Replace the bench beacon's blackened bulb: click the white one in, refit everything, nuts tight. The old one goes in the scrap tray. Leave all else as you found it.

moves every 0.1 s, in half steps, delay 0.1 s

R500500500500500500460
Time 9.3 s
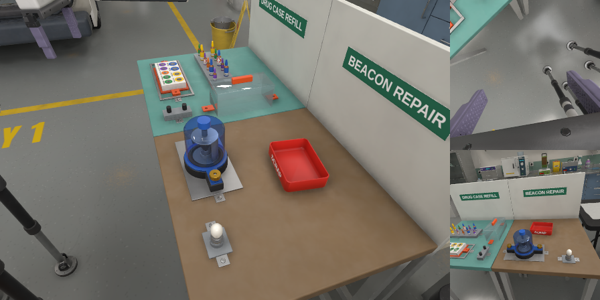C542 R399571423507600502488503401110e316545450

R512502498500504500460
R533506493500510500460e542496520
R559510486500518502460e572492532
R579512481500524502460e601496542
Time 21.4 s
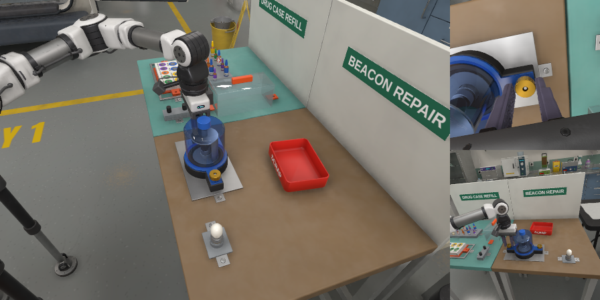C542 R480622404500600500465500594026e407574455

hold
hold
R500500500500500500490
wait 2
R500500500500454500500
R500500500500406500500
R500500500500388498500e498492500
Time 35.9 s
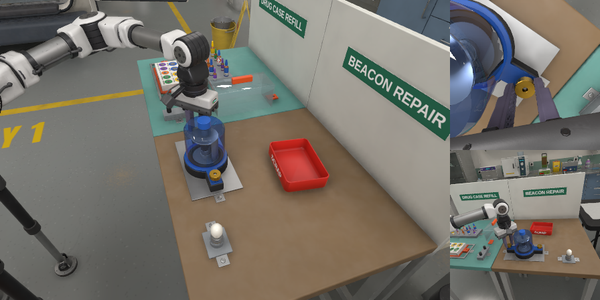C542 R480622404500600501406499535026e408573455

R500500500498388498500
R500500500498388498500
R500500500500388498500
R500500500500388498500
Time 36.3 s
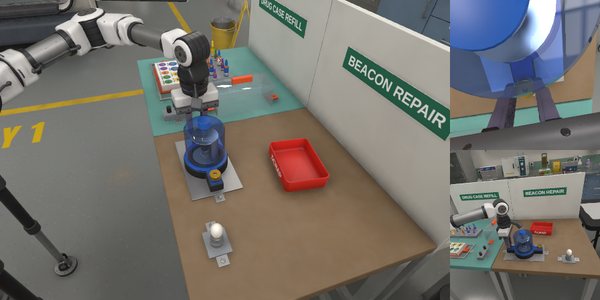C542 R480622404499600500411499454026e407571455

R500500500500388498500
R500500500502388498500
R498500500502388500500
R498500500500388500500
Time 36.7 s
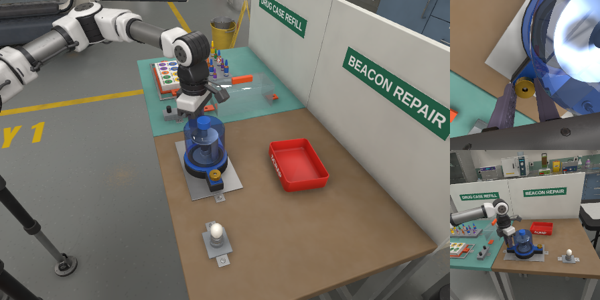C542 R480622404500600500474500403026e407567455

R498498500500388500500
R498498500502388500500
R498498500500388500500
R498498500500388500500
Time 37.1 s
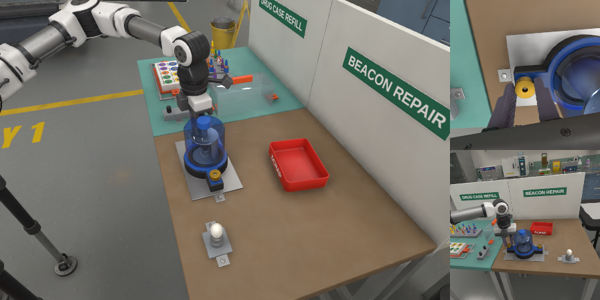C542 R480622404500600500555500416026e406563454

R500498500500388500500
R500498500500388500500
R500498500502388500500e497480494
R500498500500388500500
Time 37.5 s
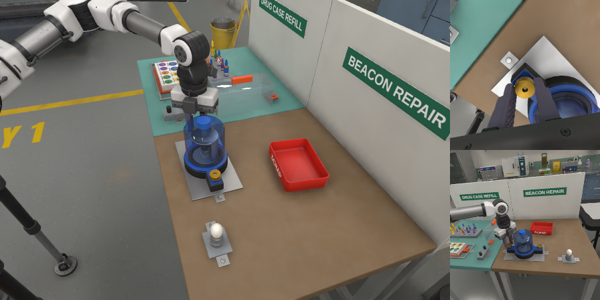C542 R480622404500600499599500484026e405558453

R500498500500386498500
R500498500502394498510
R500498500500434500507
R500498500500476500500
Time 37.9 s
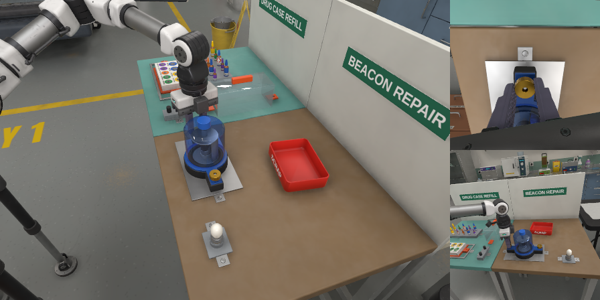C542 R480622404500600500582500558026e405552451

hold
hold
hold
R500500500500508500500
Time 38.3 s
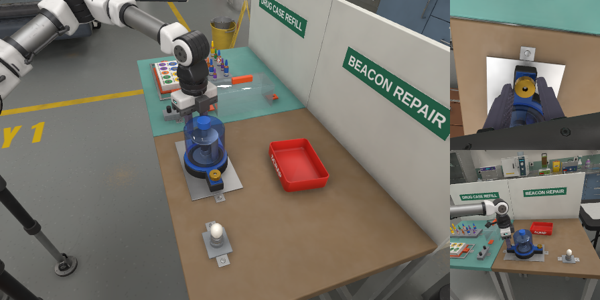C542 R480621404500600500579500561033e405552451

R500502500500542500500
R500502500500580500500
R500500500500598500500
R500500500500600500500
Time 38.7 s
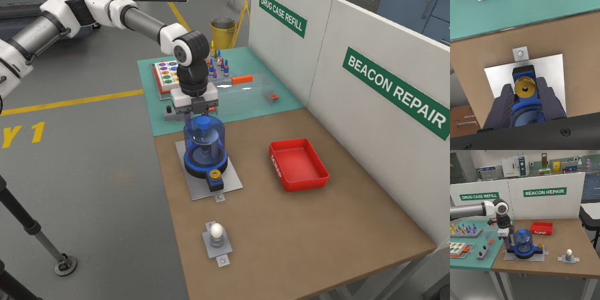C542 R480622404500600500597500526033e405554452

R500500500500600500500
R500502500500600500500e505528507
R500500500500602502500
R500500500500602500500
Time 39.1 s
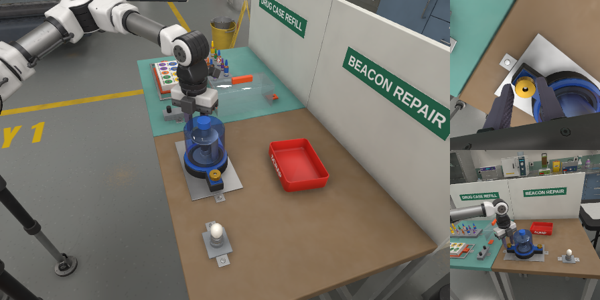C542 R480622404500600500584500445033e405560454

R500502500500600500500
R500500498500600500500
R500500498500602500500
R500500500500602500500
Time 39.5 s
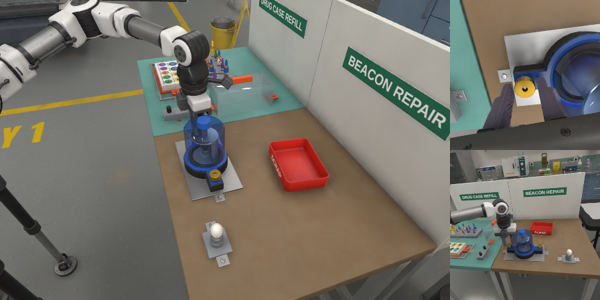C542 R480622404500600500533500405033e406563454

R500500500502600500500
R500500500502600500500
R500502500500600502500e504522503
R500502500500600502500
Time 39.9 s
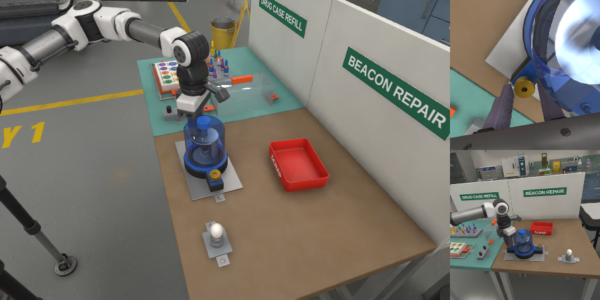C542 R480622404500600500459500409033e406566455

R500500500500602500500
R500500500500594500500
R500500500500558502500
R500500500500522502500
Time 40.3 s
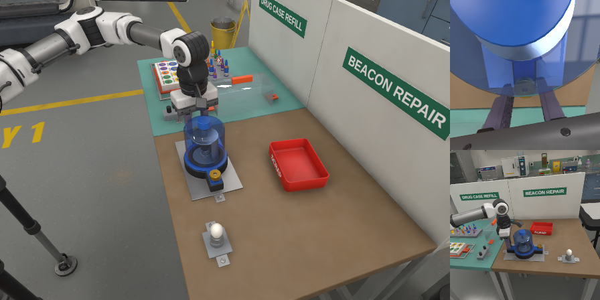C542 R480622404500600500410500456033e407570455

R500500500500504500500
R500500500500500500487
hold
hold
hold
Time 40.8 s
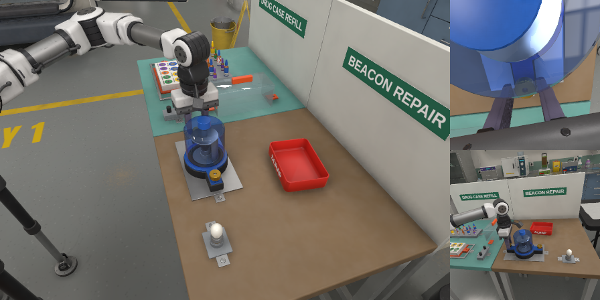C542 R480622404499600500408499460033e407570455

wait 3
R500500500500500500490
hold
hold
R500500500500458498500
R500500500500416498500
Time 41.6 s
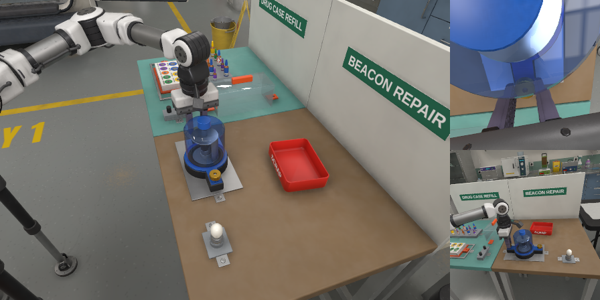C542 R480622404499600500408499460025e407570455

R498500502500400500500
R498500500500400500500
R498500500500398500500e498492500
R498500500500398500500
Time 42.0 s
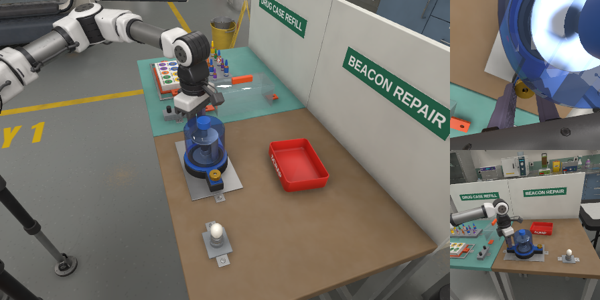C542 R481622404500600500454500411025e407567455

R498500500500400500500
R498500500500400500500
R500500500500398500500
R500500500500398500500
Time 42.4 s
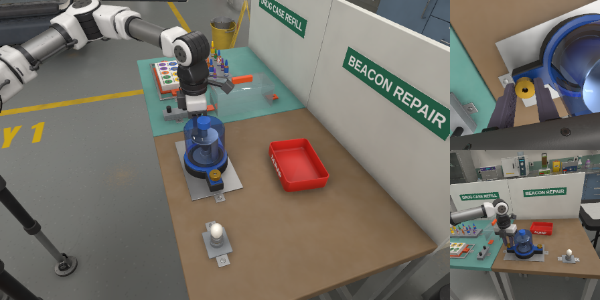C542 R480622404500600500527500404025e406564454

R500500500500400500500
R500500500500400500500
R500500500500400500500
R500500500500400500500
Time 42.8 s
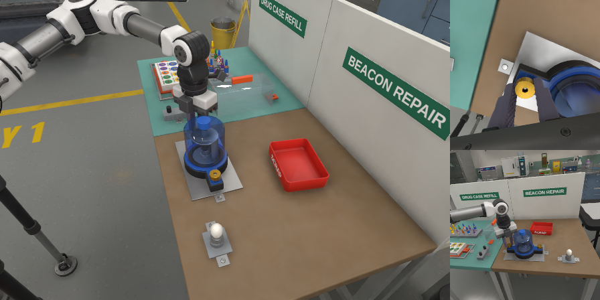C542 R480622404500600499586500448025e405560454

R500500500502398498500e497482495
R500500500500398498500
R500500500500400500500
R500498500500406500500
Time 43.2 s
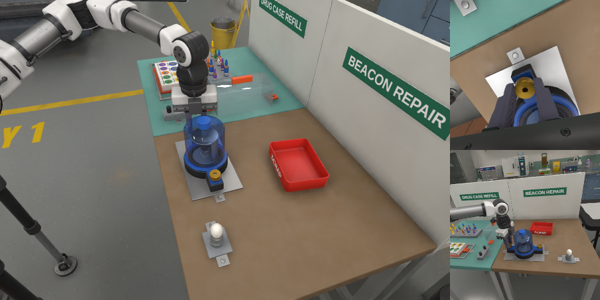C542 R480622404500600500595500530025e405554452

R500496500500440500500
R500494500
hold
R500498500500500500500
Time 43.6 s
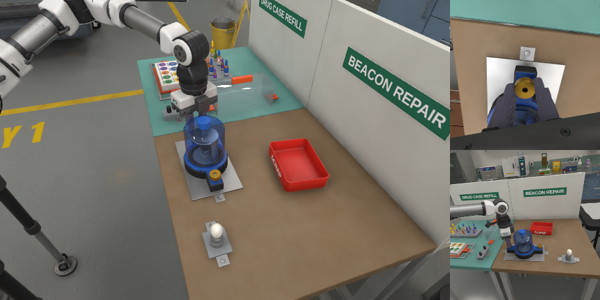C542 R480621404500600500579500561025e405552451

hold
hold
R500484500
R500470500
R498464502500502500500
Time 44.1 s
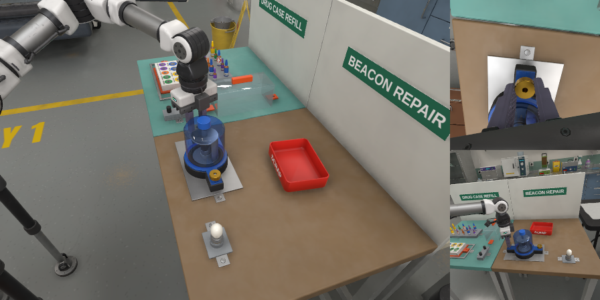C542 R480619404500600500579500561025e404551451

R494468503500506500500
R481482505500516500500
R469498508500526500500
R460506511500532500500
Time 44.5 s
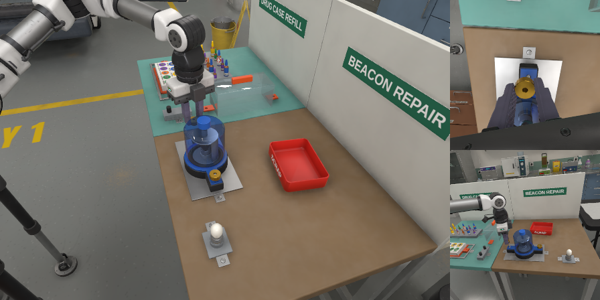C542 R477614405500600500584500554025e402549451

R456508510500536502500
R456508510500538502500
R458510510500536500500
R462514511500536500500
